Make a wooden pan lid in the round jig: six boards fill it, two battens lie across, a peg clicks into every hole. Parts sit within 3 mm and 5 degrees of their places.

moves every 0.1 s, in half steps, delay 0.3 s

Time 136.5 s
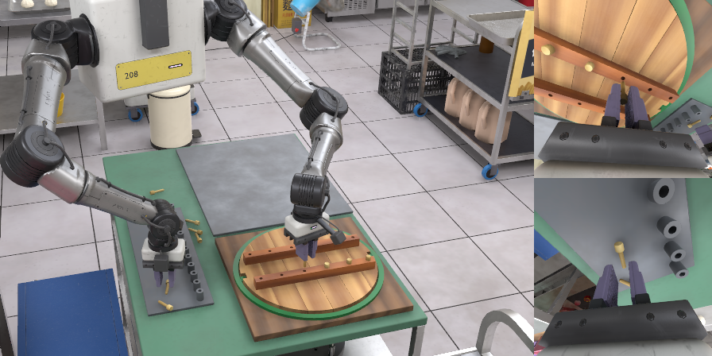C531 R442778590500600500600500498019e382680571 L526761597500600500415500447011e539702676

R500518500500500500480 L498526502
R498512500 L498524500
R498506500 L498518500
R500502500 L498514500
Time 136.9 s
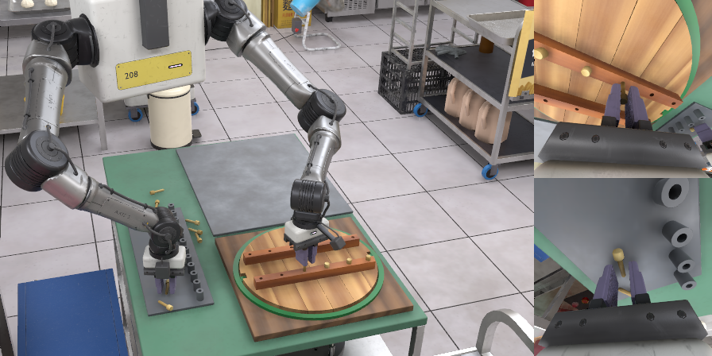C531 R442783591500600500600500499019e383684572 L526765597500600500415500447011e538704676

hold
hold
hold
hold
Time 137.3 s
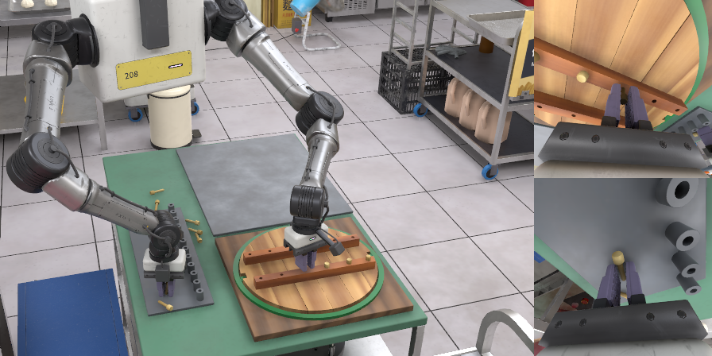C531 R442785590500600500600500499008e384685572 L526768597501600500415500447011e537705676

hold
L498504500498500500513
Le504496499
hold
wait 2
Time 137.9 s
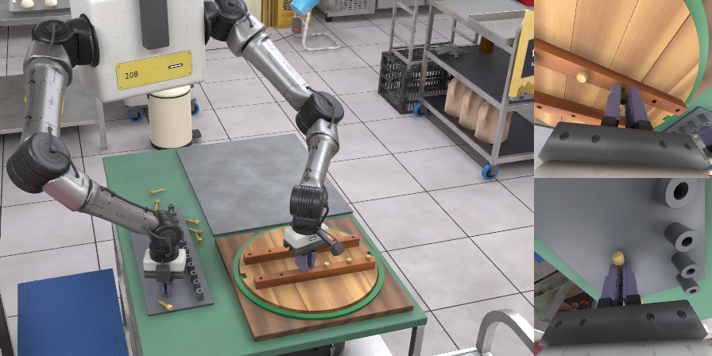C531 R442785590500600500600500499005e384685572 L526768597501600499415500447011e537705676

hold
R500492500 L500492500
R500478500 L498478498
R500460500 L493474493
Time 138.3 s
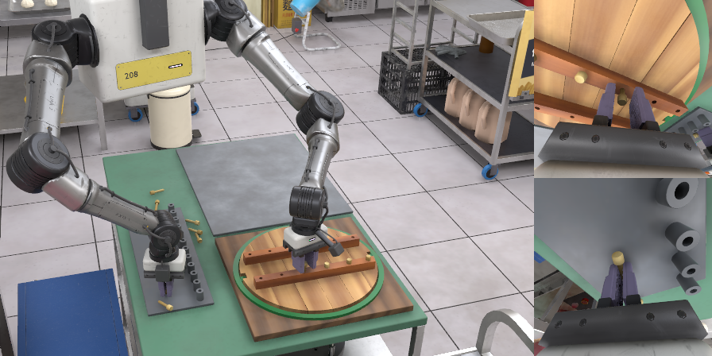C531 R442785590500600500600500499005e384685572 L526769597500600499415500447024e537705676

R500442498 L482486487
R508442501504506497500 L480504487
R523458502507516491500 L488518492
R552468509517532481500 L500528500
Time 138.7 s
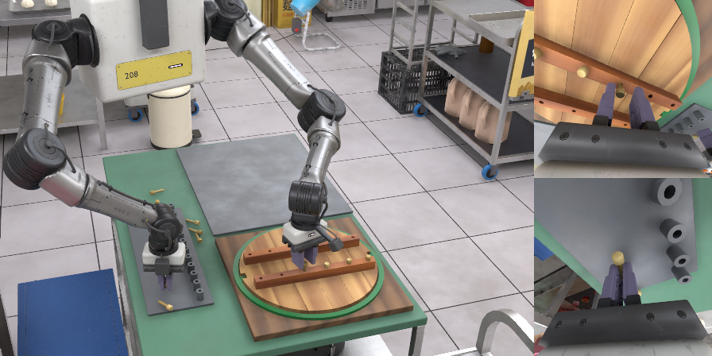C531 R442779591500600500600500499005e382682571 L525765596500600499415500447024e538703676

R586464514529550469500 L499536504
R606458514541566465500 L497536505
R618452514550572463500 L498524502500500502500
R622450515557570466500 L498504502
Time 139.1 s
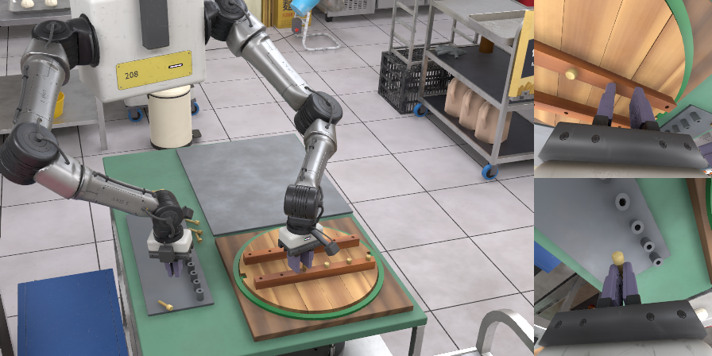C531 R451769592511599508598490481005e379678570 L523767594501600499415500447024e535704674

R614450515560564469500e519542517 L495482505499500504500
R593458512553550477500e519538517 L479458506492500514500
R564472507538534485500e515530514 L457446508482500527500
R535486504523518492500e508518509 L429442512475500541500
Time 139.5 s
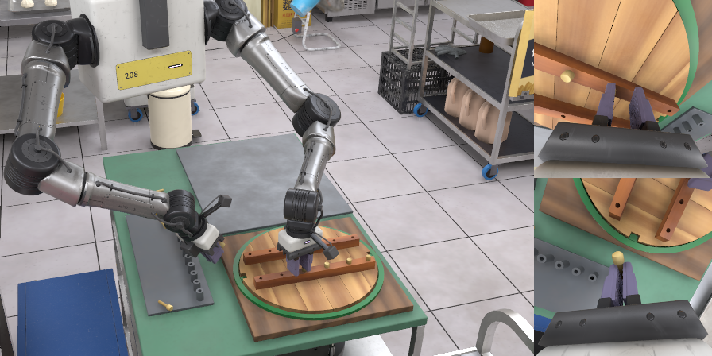C531 R476759595545585529571487431005e380686572 L522769595500600500415500447024e534705673

R513494502 L409436516468500552500
L407432516465500555500
R500500502500500500500 L414436517468500552500e506528558
L433450514477500541500
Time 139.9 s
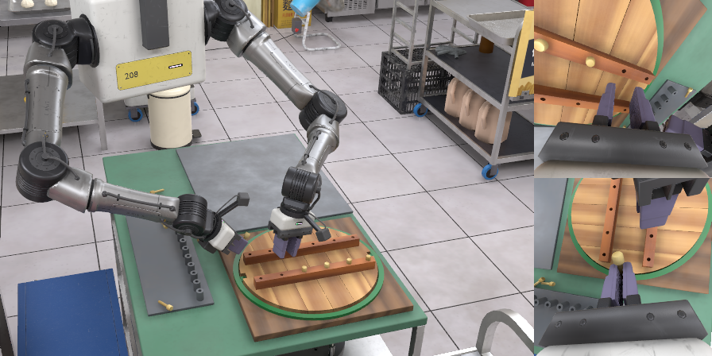C531 R488753596560571537553500415005e384692575 L511757597477596486418473449024e539706681

L463472506486500525500
L484488501492500512500
L494496499
L498500500
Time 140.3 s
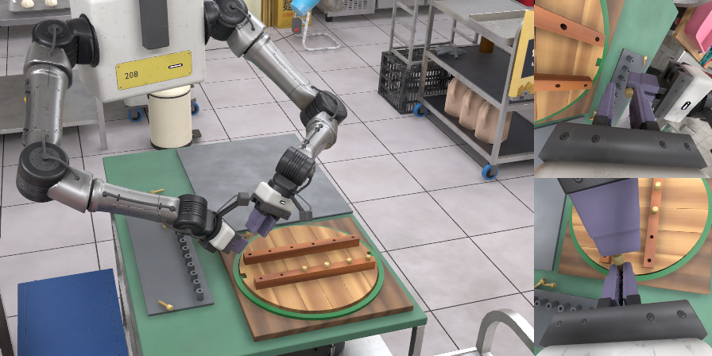C531 R488753596560571537553500415005e384692575 L495745600448579467433439458024e541712693

hold
hold
L489514494
L482524489500502500476
R500500498 L482520491
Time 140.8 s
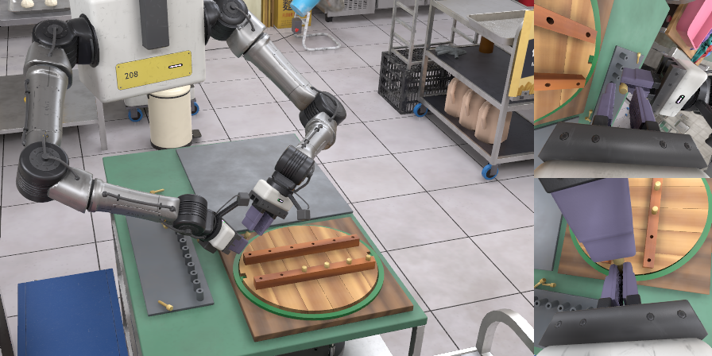C531 R488753596560571537553500415005e384692575 L494744600446577466435436459024e540713694

L493508495
hold
L500500500
hold
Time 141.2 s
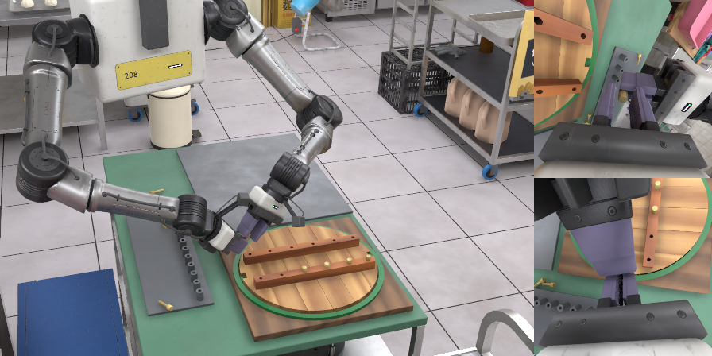C531 R488753596560571537553500415005e384692575 L491748598445577466435436460022e538715693

hold
hold
hold
R500500500500500500512
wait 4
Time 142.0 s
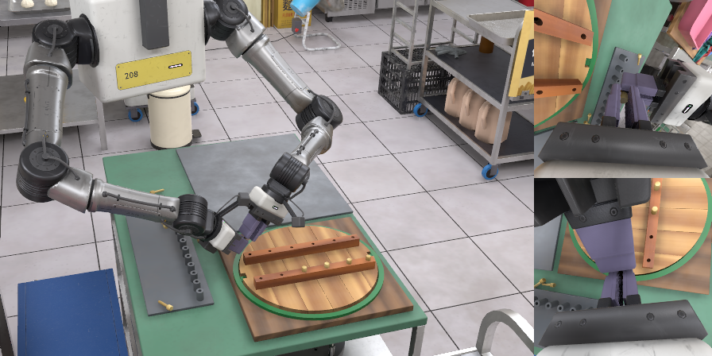C531 R488753596560571537553500415005e384692575 L491748598445577466435436460011e538715692

hold
R493492495 L504496501
R480476487 L509488507
R475470484 L511484506
R482480489 L507490505
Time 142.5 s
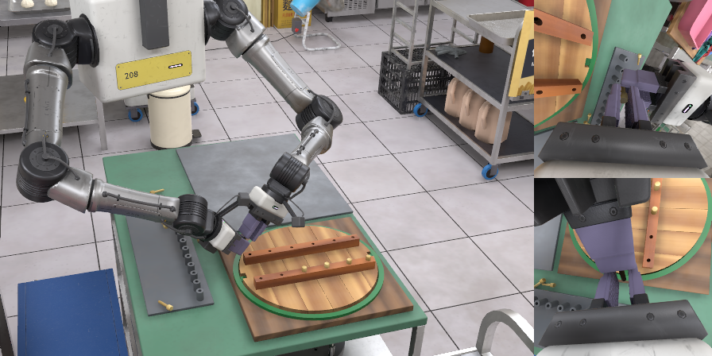C531 R488753596560571537553500415017e384692575 L491748598445577466435436460011e538715692

R488494502496496501500 L514496508502500498500
R487504518488490502500 L527502514505500495500
R479516542476480504496 L553510527510500488500
R468528571461464507500 L584516542513500480500
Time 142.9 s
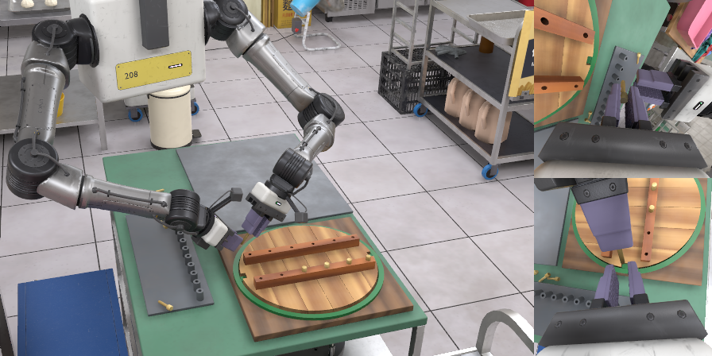C531 R484748593560571537553500415017e379689573 L492745599445577466435436460011e539714694

R460538594451452512500e536478496 L607520555516500473500
R453542606448442517500e553484501 L616522561519500468500
R447544607449436519500e566492507 L618522561521500468500
R446544609453434522500 L620522560521500468500
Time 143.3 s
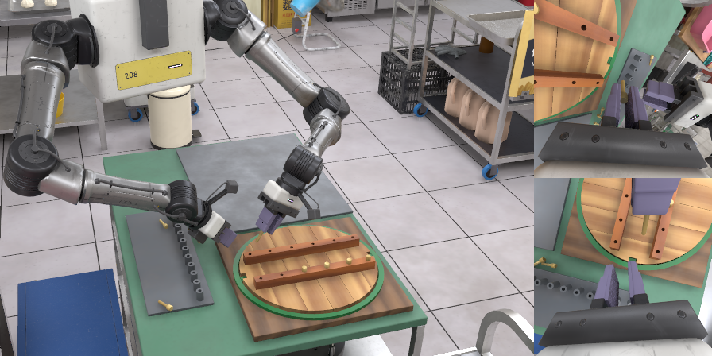C531 R479752602552579532566487426017e380686572 L504747605453583471429444456011e544710698

R447542607458432526500 L620520560519500470500
R447542607462430529500 L620520562519500468500
R452548598470436527500 L614520559519500470500
R463556578480448524500 L598520552516500475500e516476520
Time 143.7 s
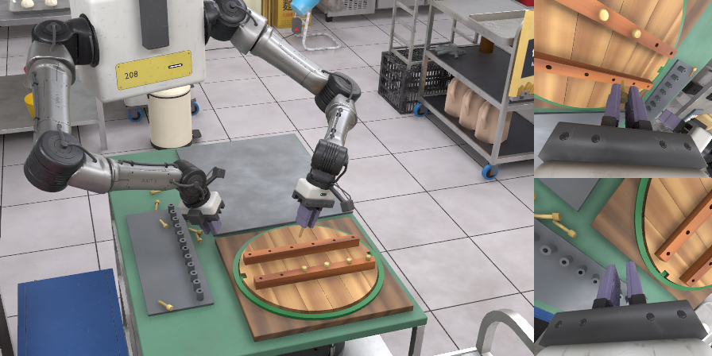C531 R468761625528594518593478470013e394684574 L529752618473595484419469450011e552702706

R474552551487466518500 L573522536511500480500e510482512
R486540527493484509500 L542524521506500487500
R493524509499494504500 L516520507503500495500
L502512502
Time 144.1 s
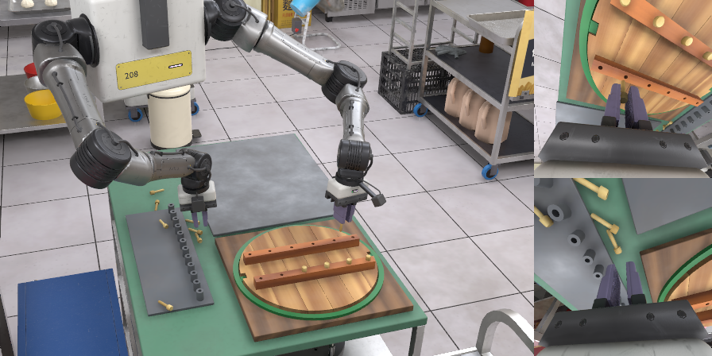C531 R458772646505600503598495520013e415688584 L553756630494600497415493448011e556696712

R500500500500500500500
hold
hold
hold
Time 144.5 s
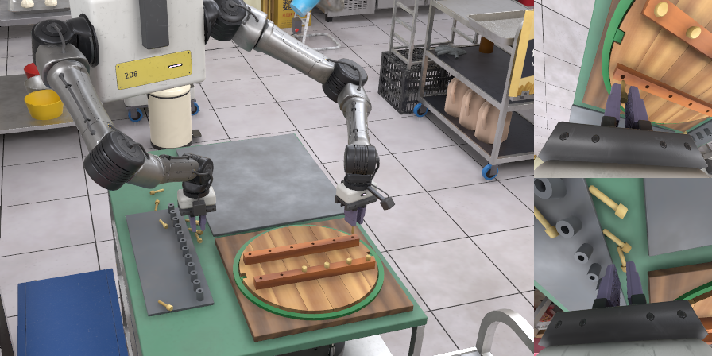C531 R456777649500600500596500527013e420692588 L559760633499600500415499447011e556696713

hold
R505502495500488500507 L500506500
R510502490500474500500 L500512500
R515502483500460500500e510486498 L500518500
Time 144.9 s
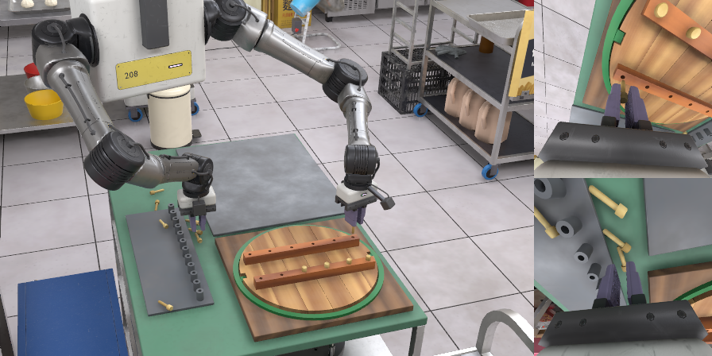C531 R456777649500600500596500527013e419692588 L559760633499600500415499447011e556696713

R517504481500452500500e504494499 L500520500
R512512488500464500500e502502502 L498524500
R507520495500482500500e501508504 L500526500
R502526500e489526506 L500524500
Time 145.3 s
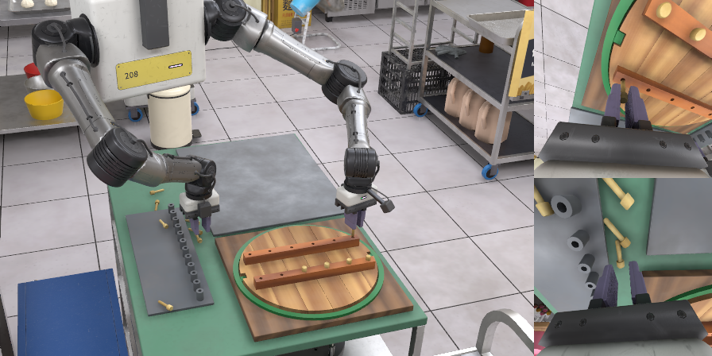C531 R459778647500600500588500548020e421689588 L559763633499600500415499447011e556697713

R500530500e477540506 L500518500500500498500
R498528500e481534507 L500512500
R498524498500500500480
R502520500
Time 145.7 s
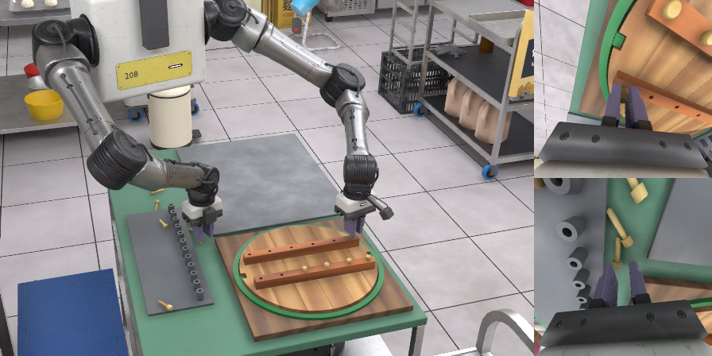C531 R460782646500600500581500559020e421692589 L559768633499600500415499447011e554699712

L500504502500500500500
R503512506 L500504502
hold
hold
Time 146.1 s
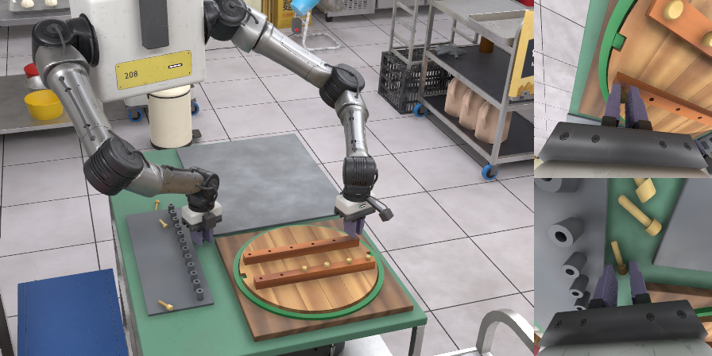C531 R460786645499600500581501559019e418696590 L559768633500600500415500447011e554699712

hold
hold
hold
hold
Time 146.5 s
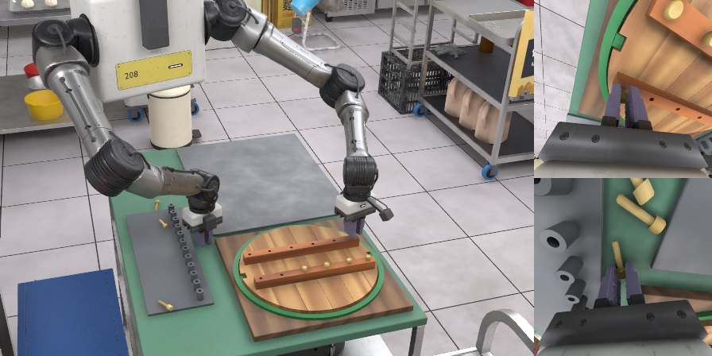C531 R460787645500600500581500559011e418697590 L559768633500600500415500447011e554700712

hold
hold
hold
hold
R500500500500500500510 L498504502500500500513
R500500500500500500509
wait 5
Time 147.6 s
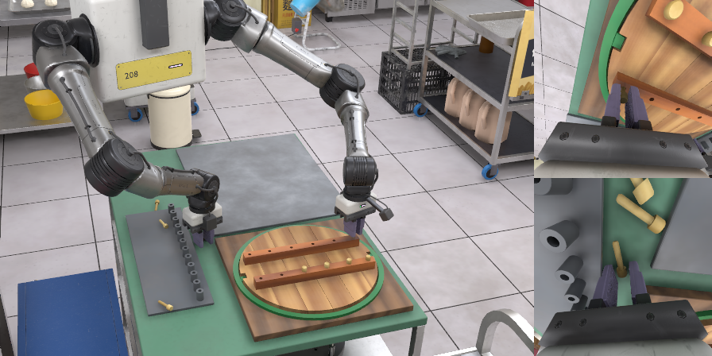C531 R460787645500600500581500559020e418697590 L559768633500600500415500447014e554700712

hold
R500494500 L500492498
R500484500 L497478496
R500470498 L493476493
R500456498 L483486487
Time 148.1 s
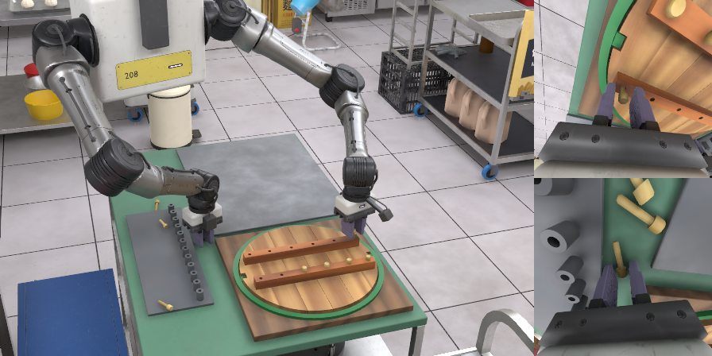C531 R460787645500600500581500559020e418697590 L559769634500600500415500447024e554700712

R500460500 L481504485
R500476500 L488520492
R500492502 L498528500
R498498502 L499538504
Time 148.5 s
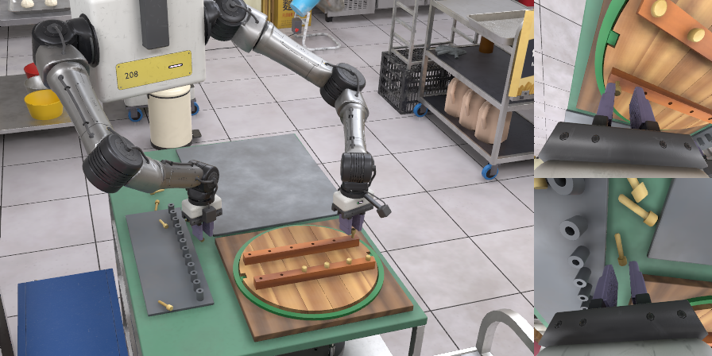C531 R460779645500600500581500559020e418693588 L557765631500600500415500447024e555699711

L496536503
L496524503
L496500503
L496468503
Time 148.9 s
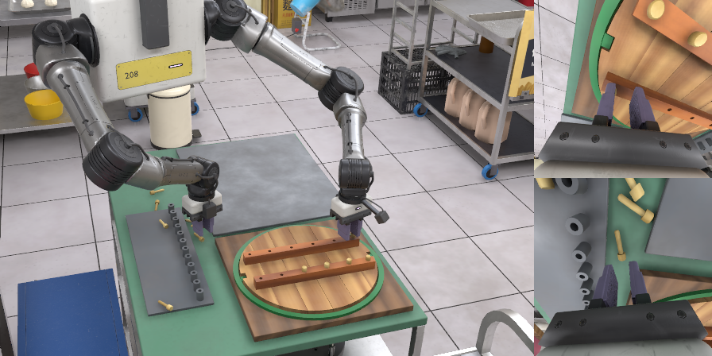C531 R460777645500600500581500559020e418692587 L556769631500600500415500447024e553701709

L498442502
L504438499500500500500
L502460500
L498484500
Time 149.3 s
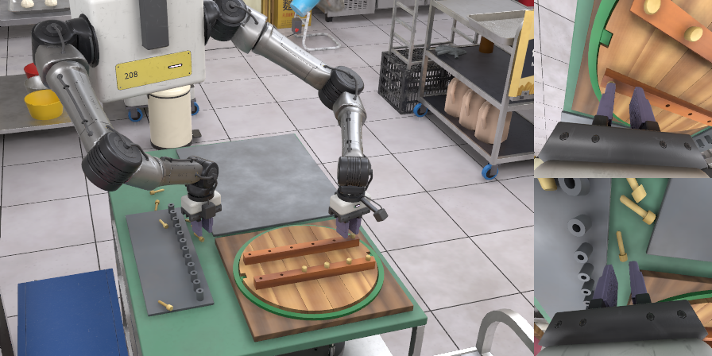C531 R459778646500600500581500559020e418692587 L555765631500600500415500447024e554700710

hold
hold
hold
R500500500500514500500
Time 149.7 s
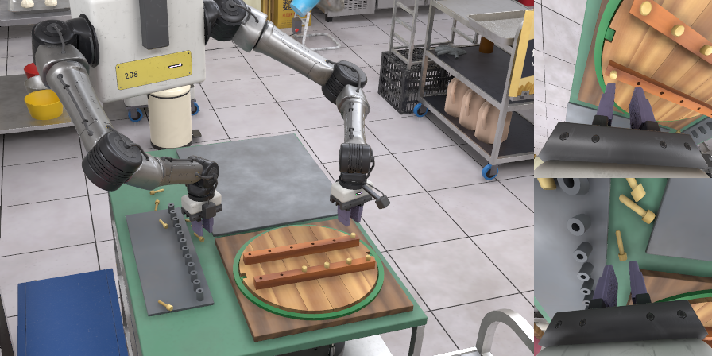C531 R460777645500600500581500559020e418692587 L556758631500600500415500447024e556697711

R500500500500532500500
R500500500500558500500
R500500500500582500500
R500500500500596500500
R500502500500600500500
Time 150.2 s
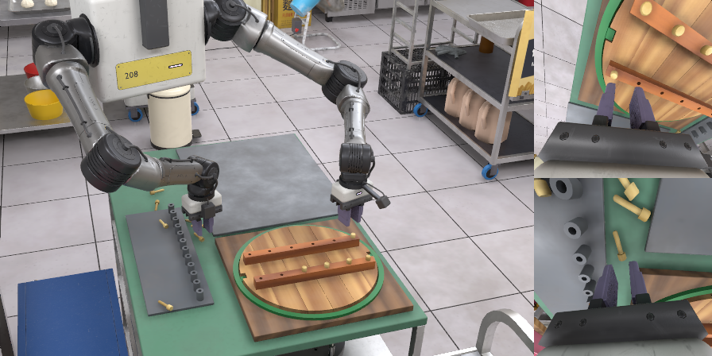C531 R460777645500600500587500549020e417693587 L556758631500600500415500447024e556697711

R502502500500602498500
R502500500500602500500e464544514
R500500500500602500500
R500500500500602500500
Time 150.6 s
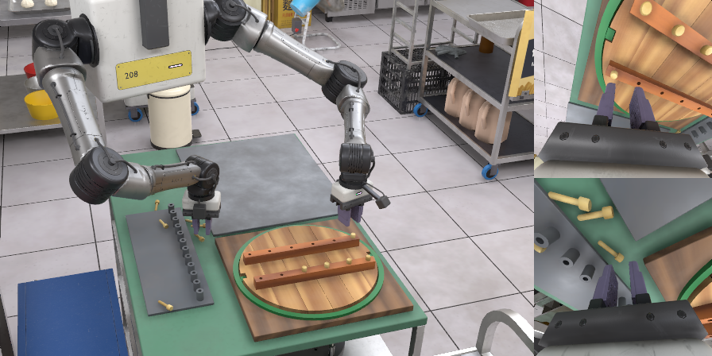C531 R460777645500600500599500484020e409702588 L556758631500600500415500447024e556697711

R498502500500602500500
R500502500498602500500e470542526
R502500500500602500500
R502500500500602500500
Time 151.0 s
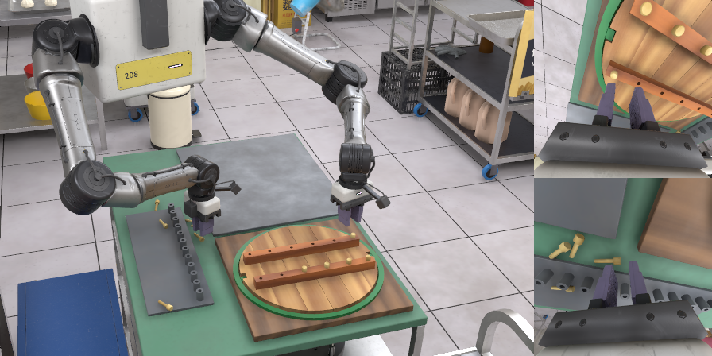C531 R460777645500600501560500420020e401712592 L556758631500600500415500447024e556697711

R500500500500602500500
R500500502500600500500
R500500500500592500500e476532537
R500502500498580500500
